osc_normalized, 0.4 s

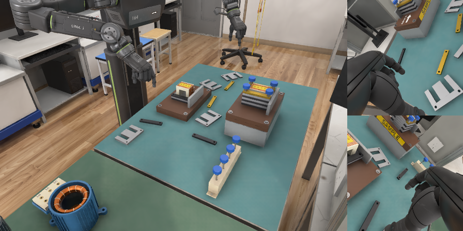R 456 -288 180, -1 0 -100, 93 37 -1, 46, tips 13 -1 105, 13 80 105, 5 37 62, -8 34 55, -18 33 50. L 457 292 180, 0 -1 -100, -93 38 0, 46, tips 12 1 104, 13 -79 105, 5 -37 62, -9 -34 55, -18 -33 50. Base. Camera 1129 -774 617, -59 55 -58, 70 71 -3

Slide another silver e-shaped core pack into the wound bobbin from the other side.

[-0.025, -0.005, 0.010, 0.001, -0.005, 0.000, -0.15, 0.000, 0.000, 0.000, 0.000, 0.000, 0.000, 0.000, 0.000, 0.000, 0.000, 0.000, 0.000, 0.000, 0.000, 0.000, -0.025, -0.005, 0.013, -0.001, -0.002, 0.000, -0.15, 0.000, 0.000, 0.000, 0.000, 0.000, 0.000, 0.000, 0.000, 0.000, 0.000, 0.000, 0.000, 0.000, 0.000, 0.000, -0.372, -0.270, 0.258]
